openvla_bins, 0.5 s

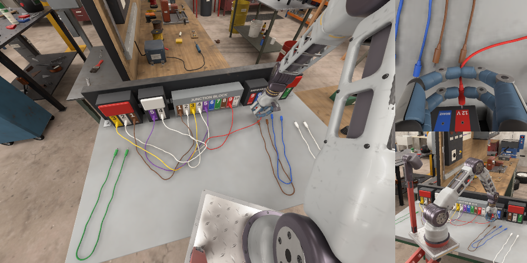R 346 -97 743, -1 56 83, -98 15 -11, 0, tips 19 -6 131, 18 6 131, -18 11 129, -18 -10 129. Base. Head 16 55. Camera 594, 0 -57 -82

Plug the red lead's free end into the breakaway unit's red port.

127 122 134 126 129 127 1 128 128 128 128 128 128 128 128 128 128 128 128 128 128 128 128 128
